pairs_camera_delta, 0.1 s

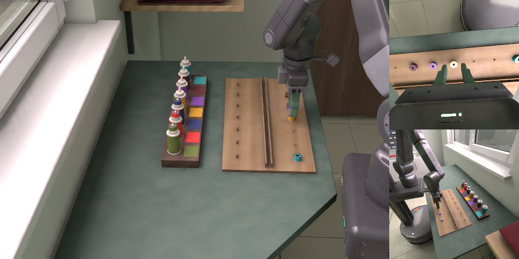R 259 -59 1422, 2 82 57, -7 57 -82, 34. Camera 813, -2 -82 -57

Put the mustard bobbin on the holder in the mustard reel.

position x=+0 y=+2 z=+2 rotation rx=+0.1 ry=+0.1 rz=+0.0
